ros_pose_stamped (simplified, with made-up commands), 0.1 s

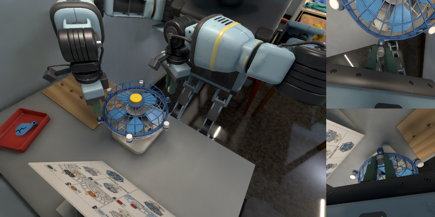R 581 -173 220, 0 0 -100, -49 -87 0, 17. L 359 -42 220, 0 -1 -100, -50 -87 0, 17. Base. Camera 789 164 644, -59 -31 -75, -55 83 10
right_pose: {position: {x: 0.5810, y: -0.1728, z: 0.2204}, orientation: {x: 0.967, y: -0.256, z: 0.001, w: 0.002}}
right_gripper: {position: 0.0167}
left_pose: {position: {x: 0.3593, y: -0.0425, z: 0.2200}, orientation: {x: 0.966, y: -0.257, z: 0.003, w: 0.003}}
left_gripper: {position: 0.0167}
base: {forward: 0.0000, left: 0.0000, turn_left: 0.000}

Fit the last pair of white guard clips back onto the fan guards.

right_pose: {position: {x: 0.5819, y: -0.1723, z: 0.2054}, orientation: {x: 0.967, y: -0.256, z: 0.001, w: 0.002}}
right_gripper: {position: 0.0000}
left_pose: {position: {x: 0.3603, y: -0.0443, z: 0.2049}, orientation: {x: 0.966, y: -0.257, z: 0.003, w: 0.002}}
left_gripper: {position: 0.0000}
